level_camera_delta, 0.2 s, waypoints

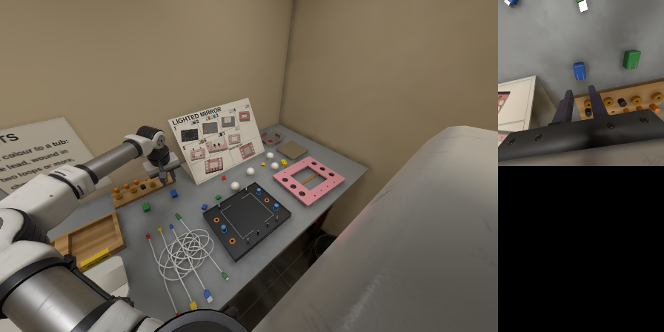R -329 501 493, -10 99 13, -77 0 -63, 29. Base. Head -38 40. Camera 573, 0 65 76, 100 0 0

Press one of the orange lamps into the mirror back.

R439499514500500501500
